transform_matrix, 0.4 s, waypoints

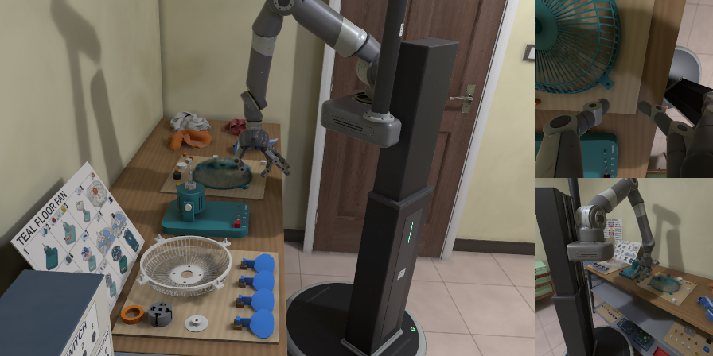R 394 217 88, -4 -3 -100, -71 -70 5, 47, tips 0 -36 176, 30 124 157, 0 34 178, -30 125 157. Base. Camera -748 1331 805, 63 -65 -42, -70 -71 6
matrix: 0.701 -0.712 -0.041 0.394 -0.713 -0.700 -0.029 0.217 -0.008 0.050 -0.999 0.088; gripper: 0.047; thumb: 0.000 -0.036 0.176; index: 0.030 0.124 0.157; middle: 0.000 0.034 0.178; ring: -0.030 0.125 0.157
base: 0.000 0.000 0.000

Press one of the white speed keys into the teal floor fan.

matrix: 0.694 -0.719 -0.038 0.480 -0.720 -0.693 -0.037 0.105 0.000 0.053 -0.999 0.086; gripper: 0.048; thumb: 0.000 -0.037 0.176
